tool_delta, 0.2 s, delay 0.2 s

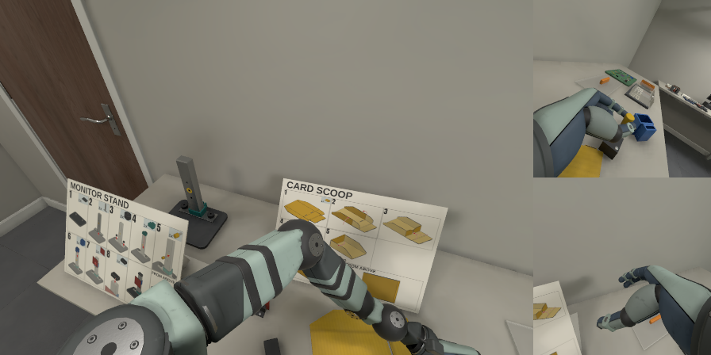R 505 353 201, -29 70 65, 91 0 40, 67, tips 13 -1 105, 20 79 106, 5 79 105, -8 34 55. L 416 600 85, 38 26 -89, -91 -3 -40, 5, tips 13 -27 104, 13 -51 105, 6 -38 52, -8 -35 47. Base. Head 40 39. Camera 702, 0 63 78, 100 0 0

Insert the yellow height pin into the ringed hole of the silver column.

R500500500500500500501t500500500i500500500m500500500r500500500 L535556428474493495495t501492498i501509497m500500500r500500500 B500500500 E499500
